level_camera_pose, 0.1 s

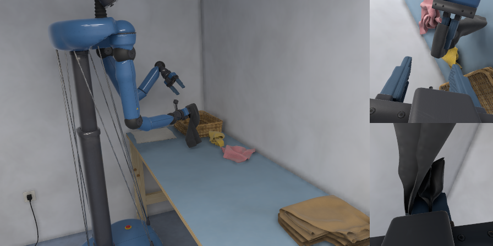R 14 517 2149, 56 -6 83, -74 42 53, 8. L -52 392 2194, 60 70 -40, -58 72 39, 60. Base. Camera 788, -1 28 96, 100 5 0
R503629787556494583426542553008 L487598799560570460442572539060 B500500500

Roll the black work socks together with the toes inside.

R503630787556495583432553550000
